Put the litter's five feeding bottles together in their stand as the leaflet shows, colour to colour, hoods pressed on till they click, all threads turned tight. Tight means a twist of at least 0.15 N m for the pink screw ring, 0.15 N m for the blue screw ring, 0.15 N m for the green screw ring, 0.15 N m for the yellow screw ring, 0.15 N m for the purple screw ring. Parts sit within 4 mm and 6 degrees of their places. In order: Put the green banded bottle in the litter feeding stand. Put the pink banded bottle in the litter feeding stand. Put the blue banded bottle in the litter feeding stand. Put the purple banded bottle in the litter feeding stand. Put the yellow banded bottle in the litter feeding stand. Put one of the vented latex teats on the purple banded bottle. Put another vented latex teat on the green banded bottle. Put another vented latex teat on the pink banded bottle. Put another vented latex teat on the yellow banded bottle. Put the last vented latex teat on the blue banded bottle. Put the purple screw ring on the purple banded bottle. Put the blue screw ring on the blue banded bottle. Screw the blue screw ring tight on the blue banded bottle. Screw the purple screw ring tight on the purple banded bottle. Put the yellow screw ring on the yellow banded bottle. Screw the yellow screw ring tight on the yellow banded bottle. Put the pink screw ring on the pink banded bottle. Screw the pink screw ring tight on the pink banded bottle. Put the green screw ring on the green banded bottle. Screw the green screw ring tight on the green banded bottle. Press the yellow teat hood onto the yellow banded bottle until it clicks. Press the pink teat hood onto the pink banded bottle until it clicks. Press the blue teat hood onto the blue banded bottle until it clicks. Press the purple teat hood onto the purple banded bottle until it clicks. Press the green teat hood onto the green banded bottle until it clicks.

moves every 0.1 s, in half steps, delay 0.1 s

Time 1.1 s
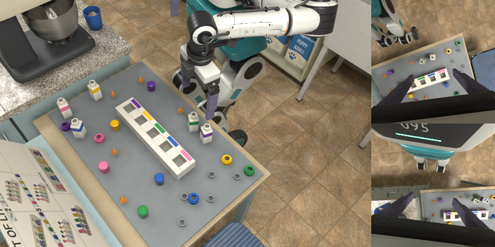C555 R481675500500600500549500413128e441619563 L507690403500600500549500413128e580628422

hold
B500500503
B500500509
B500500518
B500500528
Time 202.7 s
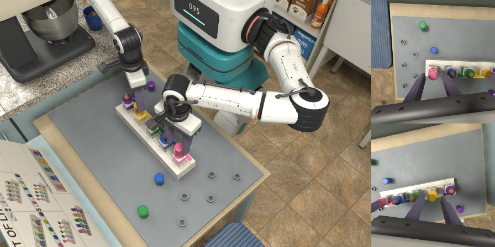C555 R459713425500600499464501593050e421636491 L492713379500600500420500561050e564644363

R509502591 L441504444500482500500e450494502
R511522595e474494560 L446540449500480500500e449512500
R512534592 L458568460500480500500e459524498
R510550584 L478586477498480501500
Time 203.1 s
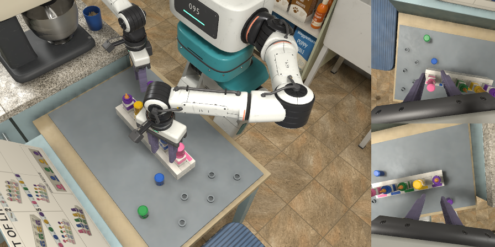C555 R462715447500600499464501593050e415635504 L479718368500600501412500547050e554645363

R508566576 L490590489498480501500
R509574569 L498580496498480501500
R509572564 L499562498498482501500
R507562555 L500534500498490501500
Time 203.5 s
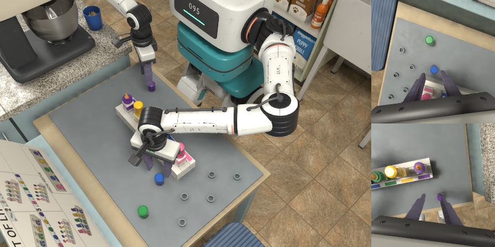C555 R464728460500600499464501593050e411641511 L478734366501600500406500535050e551652363

R505548542 L500512500
R502526523
R502508508
hold
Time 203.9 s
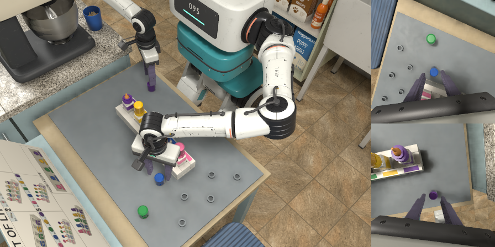C555 R465736468500600500464501593050e409645513 L478736366500600500405500533050e551653363

hold
R500516500 L496514502
R500534500 L495532503
R500544500e499522485 L496544502e488512503
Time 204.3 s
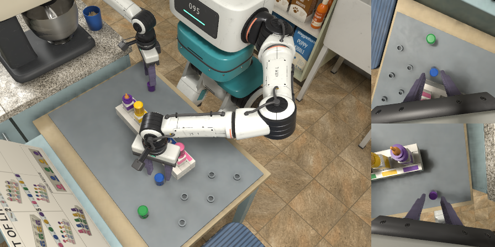C555 R465739468500600500464500593050e409648512 L478739366500600500405500533050e550655363

R500544500e502524486 L498546501
R500538500e501522488 L500538500
R500528500 L500528500
R500514500 L500512500
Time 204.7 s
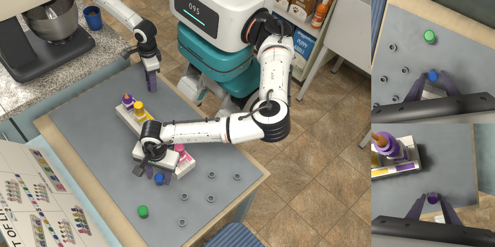C555 R465748468500600500464500593050e409652509 L477748366500600500405500533050e549657363

R500504500
hold
hold
R500500500500500500460 L500500500500500500460
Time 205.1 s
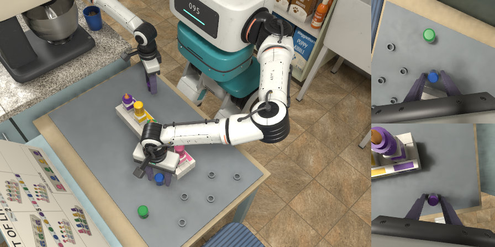C555 R465749468500600500464500593050e409652509 L477748367500600500405500533050e549657363

R500500500500500500460 L500500500500500500460
R500500500500500500460 L500500500500500500460
L500500500500500500460
R500500500500500500460
R500500500500500500490
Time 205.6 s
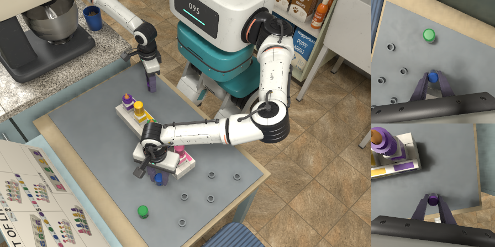C555 R465749468500600500464500593031e409652509 L477748367500600500405500533031e549657363

R500496500500500500490 L500496500
R500474500500500500490 L500474500
R498448496 L500448500
R493428486 L500424500
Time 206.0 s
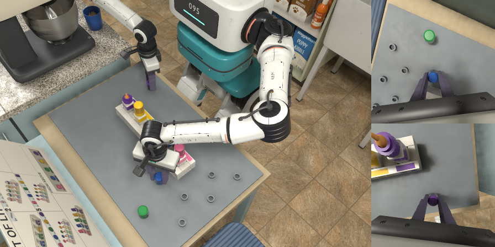C555 R465741467500600500464500593031e409649511 L477741367500600500405500533031e550655363

R485416474 L501408502
R479414461 L499400503e509454505
R475416454 L500402509e505454506
R472422447 L503410525e505462506
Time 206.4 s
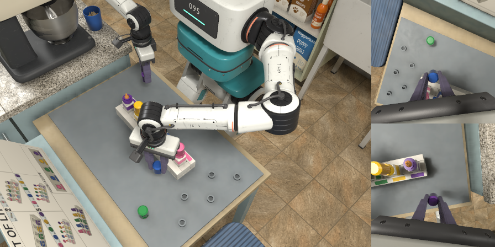C555 R460724460500600500464500593031e411639514 L477722367500600500405500533031e552646363

R469428442 L509422545e504464507
R464444431 L512450570e505470506
R458464423 L513480590
R458490423 L514506593502500499500
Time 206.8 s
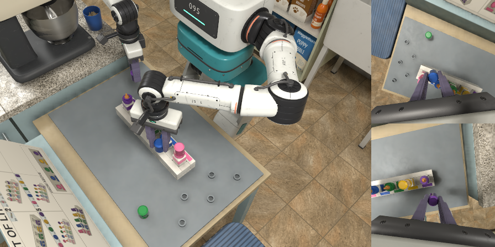C555 R453712445501600500464500593031e413635509 L480710382500600499405500533031e553640365

R463514429 L514524587
R476538456e507514470 L509542556
R489550483e501516484 L504550522
R498538496 L501538506
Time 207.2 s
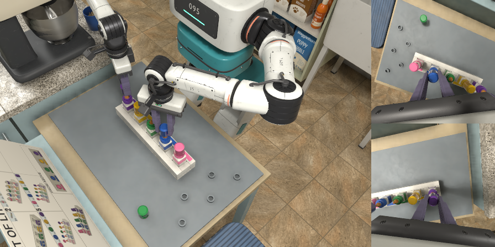C555 R447718435500600500464500593031e415638502 L482718394500600500405500533031e551642364

R501520502 L499520503
R501508502
hold
hold
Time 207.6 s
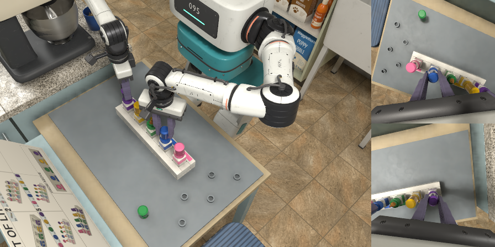C555 R447721435500600500464500593031e414640502 L482721394500600500405500533031e550643364

hold
R497502499505500488500 L498502496512500497500
R497504499509500478500 L497504495522500494500
R497506499507500483500 L498506496517500494500
R499506498 L499506498
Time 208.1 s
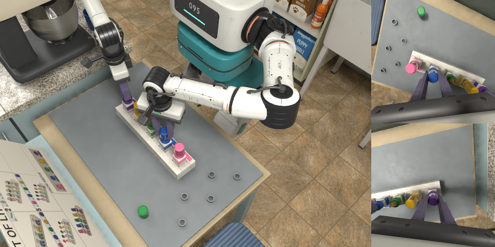C555 R447721435510599504464500593031e413643502 L482721394503599510405500533031e551646364

L501504502
R501502502 L501502502
R503502501498500501500 L501502502
R503502501499500503500 L501502502498500501500
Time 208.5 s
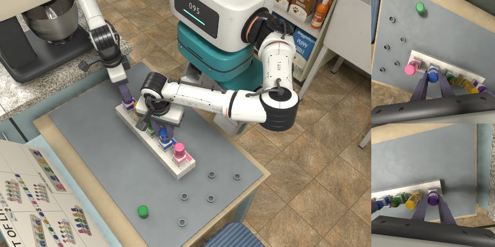C555 R447722435511599504464500593031e413643502 L482722394504599511405500533031e550646364

R503502501498500505500 L501502502495500503500
R500502500495500509500 L500502500491500504500
R499504498495500512500 L500504500487500504500e497486504
R500504500495500513500 L500504500487500504500
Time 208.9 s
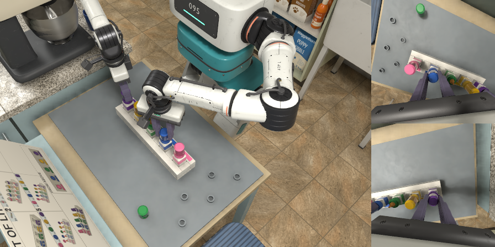C555 R447723435505600502464500593031e414642502 L482723394501600506405500533031e550645364

hold
R500500500497500504500 L501500502498500501500
hold
R500500500500500500500
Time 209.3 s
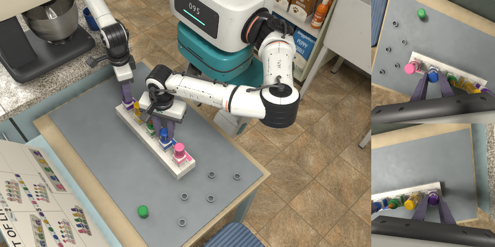C555 R447723435500600499464501593031e414641501 L482723394500600501405499533031e550644364

R500502500 L500502500
R500510500 L499510498
R500516500 L500518500
R500524500 L502526499499500498500
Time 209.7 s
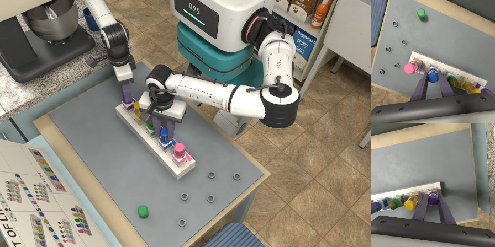C555 R447723435500600499464501593031e414641501 L482723394499600500405499533031e550644364

R500532500 L502532499
hold
hold
R500520500 L502520499
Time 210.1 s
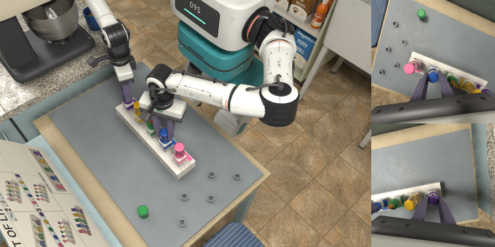C555 R447724435499600499464501593031e414641501 L482723394499600499405500533031e550644364

R498510501 L502510499
R498500501 L502500499
R500490500 L502490499
R500488500 L500488500
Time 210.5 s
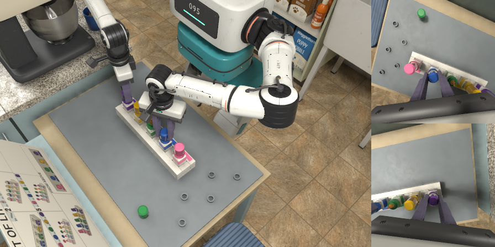C555 R447723435500600500464500593031e414641501 L482723394500600500405500533031e550644364

hold
hold
hold
R500508500 L500508500
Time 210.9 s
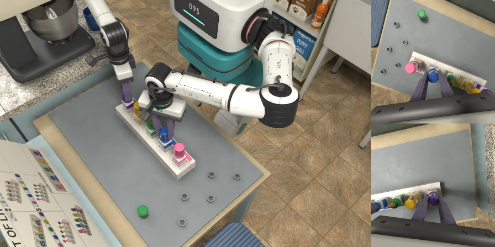C555 R447722435500600500464500593031e414641501 L482722394500600500405500533031e550644364

R500514500 L500514500
L500510500
hold
R500502500
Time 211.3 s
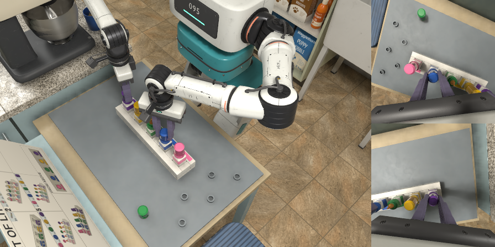C555 R447724435500600500464500593031e414641501 L482723394500600500405500533031e550645364

hold
R500502500500500500515 L500502500500500500519
hold
hold
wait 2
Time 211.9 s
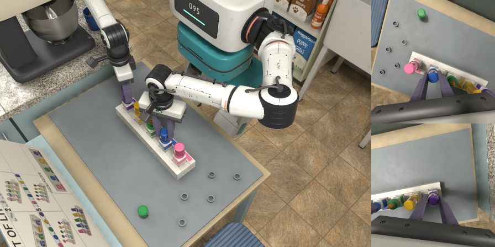C555 R447724435500600500464500593046e414641501 L482723394500600500405500533033e550645364

hold
hold
hold
R500496500 L500496500
R500482500 L500470500
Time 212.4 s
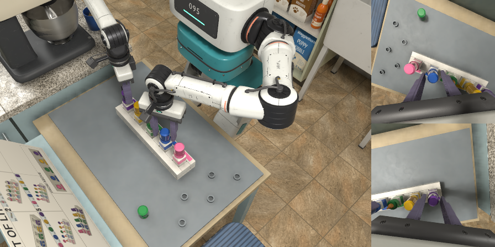C555 R447724435500600500464500593046e414641501 L482724394500600500405500533050e550645364

R500466500 L499442494e509472505
R498450505 L491436469e513470505
R496440511 L484448439
R495450518 L476478414
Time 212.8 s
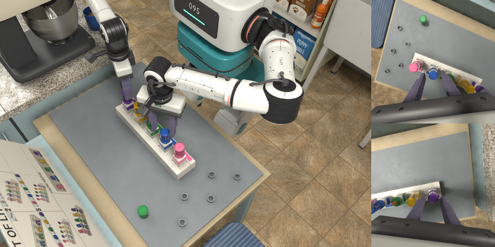C555 R447715436500600499464501593046e414637504 L481712390500600500406500533050e552640365

R494466523 L473510400
R494484516 L472534398
R498494505 L474546401e481524498
L474558406e473526500
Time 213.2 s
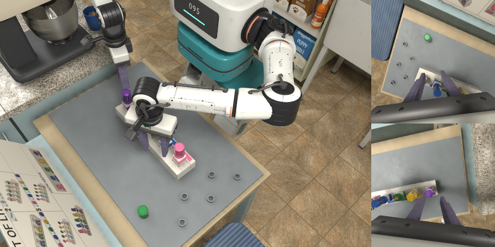C555 R446709440500600499464501593046e414635508 L475715369501600501405500533050e549644364

L474564410e467534501
L475568412e462536503
L478566413
L478558424
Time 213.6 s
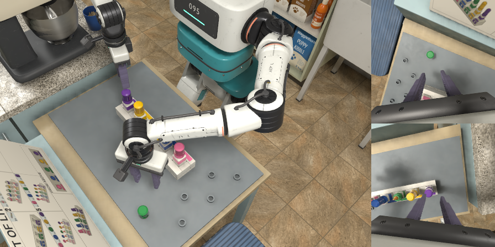C555 R446709440500600500464500593046e414635507 L469728349501600501405500533050e540652365

L483546442
L490526467
hold
L499502498
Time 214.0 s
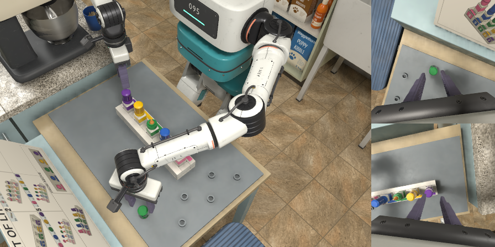C555 R446709440500600500464500593046e414635507 L466736339500600501405500533050e535657367

hold
L500504500
L498516501
L498532501
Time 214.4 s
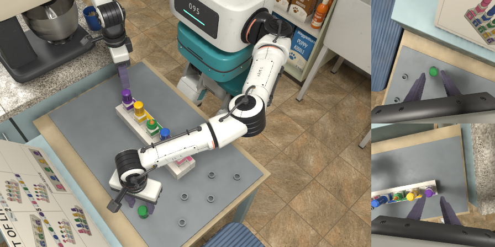C555 R446709440500600500464500593046e414635507 L466737339500600500405500533050e535658367

L499544498
L499546498
L500538500
L500528500
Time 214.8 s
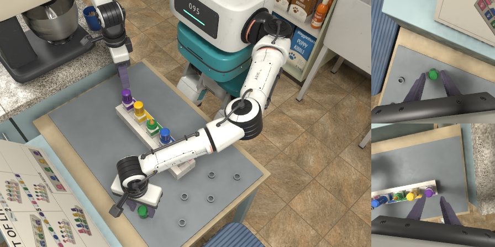C555 R446709440500600500464500593046e414635507 L466746339500600500406500533050e533663367

L500514500
hold
hold
L500500500500500500460
L500500500500500500460
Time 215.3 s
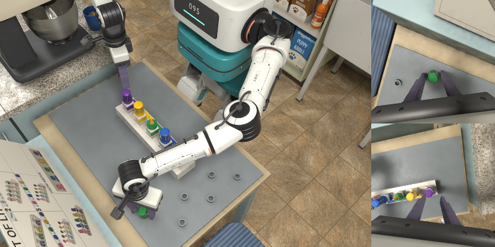C555 R446709440500600500464500593046e414635507 L466748339500600500406500533050e533664367

L500500500500500500460
L500500500500500500460
L500500500500500500490
L500500500500500500490
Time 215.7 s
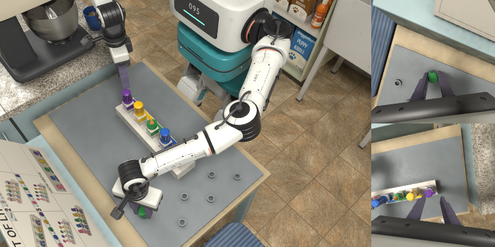C555 R446709440500600500464500593046e414635507 L466748339500600500406500533031e533664367

L500496500500498500490
L501474502500492500500e505480497
L499448507500486500500e510464497
L501430529500478500500
L504424554502470499500
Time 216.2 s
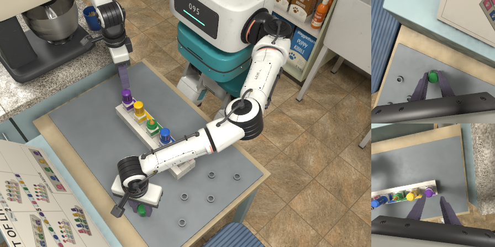C555 R446709440500600500464500593046e414635507 L466741340500600500403500525031e536657366

L506430571502466499500
L504436581502464499500
L505440587502464499500e518458500
L505442587502466499500e515456504
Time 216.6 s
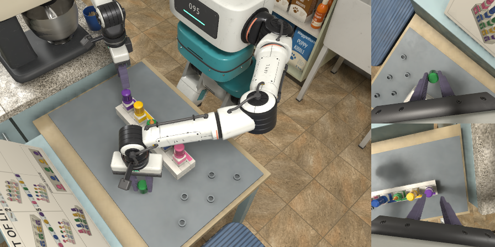C555 R446709440500600500464500593046e414635507 L467726356499600499400499500031e542648365

L505444587502466499500
L504446589502464499500
L504454594502464499500
L505466598502466499500
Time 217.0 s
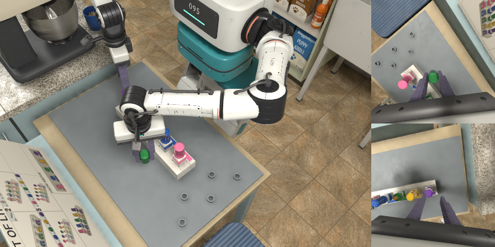C555 R446709440500600500464500593046e414635507 L468714375499600499404499473031e543640367

L504480600502466499500e482472513
L503494601502464499500e477472516
L505510602502464499500
L505522593502466499500
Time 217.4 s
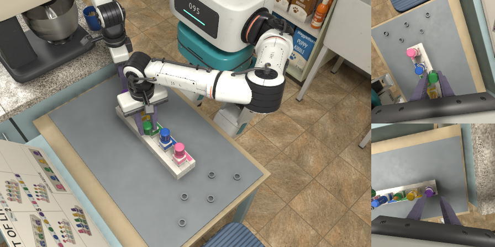C555 R446709440500600500464500593046e414635507 L470711400500600499416499446031e538635370

L502538559502474499500
L500550527502482499500
L501540506
L500520500501496502500
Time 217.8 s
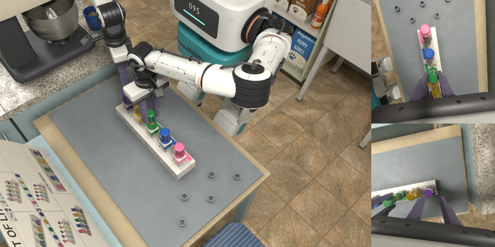C555 R446709440500600500464500593046e414635507 L470719408501600500424500435031e534637371

hold
hold
hold
L501502497509502509500
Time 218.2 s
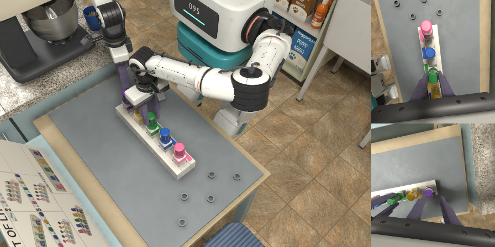C555 R446709440500600500464500593046e414635507 L470721408500600500425500434031e534638371

L503504496517500516500
L503506496512500512500
L500506500
hold
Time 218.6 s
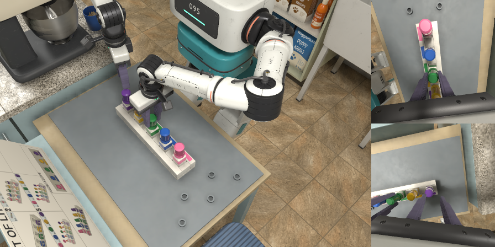C555 R446709440500600500464500593046e414635507 L471722408492599508425499434031e541641367

L498502501
L500502500
L498502501499500498500
L499502503496500495500e484488508
